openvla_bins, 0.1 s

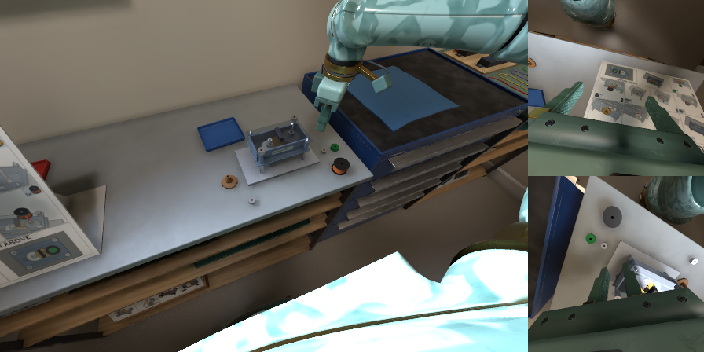R 149 -135 495, -1 57 82, -47 72 -51, 25. L -422 26 192, 1 57 82, -94 29 -19, 110. Base. Head -21 55. Camera 1279, 0 -57 -82

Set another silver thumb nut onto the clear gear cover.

133 137 144 128 106 96 58 128 128 128 128 128 128 255 128 128 128 128 128
